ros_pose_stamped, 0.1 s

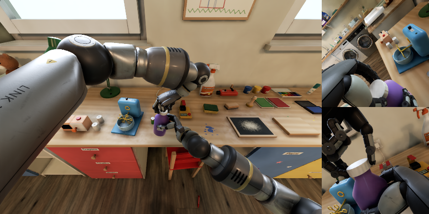R 582 -2 157, 33 88 -34, 94 -35 0, 50, tips 13 10 105, 17 73 105, 3 73 105, -11 72 102, -23 73 92. L 587 -12 225, -2 9 -100, 12 -99 -9, 31, tips 12 -19 104, 19 -62 105, 6 -63 105, -8 -36 47, -18 -35 43. Camera 252 0 551, 74 0 -67, 0 -100 0
right_pose: {position: {x: 0.5822, y: -0.0019, z: 0.1569}, orientation: {x: -0.674, y: -0.464, z: -0.472, w: 0.328}}
right_gripper: {position: 0.0504}
right_thumb: {thumb_x: 0.0131, thumb_y: 0.0097, thumb_z: 0.1047}
right_index: {index_x: 0.0174, index_y: 0.0728, index_z: 0.1054}
right_middle: {middle_x: 0.0033, middle_y: 0.0726, middle_z: 0.1051}
right_ring: {ring_x: -0.0107, ring_y: 0.0718, ring_z: 0.1023}
right_little: {little_x: -0.0232, little_y: 0.0734, little_z: 0.0922}
left_pose: {position: {x: 0.5870, y: -0.0121, z: 0.2248}, orientation: {x: -0.997, y: -0.060, z: 0.010, w: 0.043}}
left_gripper: {position: 0.0309}
left_thumb: {thumb_x: 0.0123, thumb_y: -0.0186, thumb_z: 0.1039}
left_index: {index_x: 0.0194, index_y: -0.0615, index_z: 0.1051}
left_middle: {middle_x: 0.0057, middle_y: -0.0625, middle_z: 0.1046}
left_ring: {ring_x: -0.0082, ring_y: -0.0360, ring_z: 0.0472}
left_little: {little_x: -0.0182, little_y: -0.0346, little_z: 0.0431}

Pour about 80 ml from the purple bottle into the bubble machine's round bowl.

right_pose: {position: {x: 0.5819, y: -0.0015, z: 0.1571}, orientation: {x: -0.674, y: -0.465, z: -0.472, w: 0.327}}
right_gripper: {position: 0.0357}
right_thumb: {thumb_x: 0.0146, thumb_y: 0.0417, thumb_z: 0.0973}
right_index: {index_x: 0.0168, index_y: 0.0532, index_z: 0.1031}
right_middle: {middle_x: 0.0027, middle_y: 0.0628, middle_z: 0.1036}
right_ring: {ring_x: -0.0103, ring_y: 0.0663, ring_z: 0.1019}
right_little: {little_x: -0.0232, little_y: 0.0735, little_z: 0.0923}
left_pose: {position: {x: 0.5870, y: -0.0131, z: 0.2238}, orientation: {x: -0.992, y: -0.116, z: 0.007, w: 0.047}}
left_gripper: {position: 0.0156}
left_thumb: {thumb_x: 0.0165, thumb_y: -0.0504, thumb_z: 0.0910}
left_index: {index_x: 0.0177, index_y: -0.0434, index_z: 0.0999}
left_middle: {middle_x: 0.0053, middle_y: -0.0466, middle_z: 0.0988}
left_ring: {ring_x: -0.0082, ring_y: -0.0362, ring_z: 0.0471}
left_little: {little_x: -0.0176, little_y: -0.0338, little_z: 0.0429}
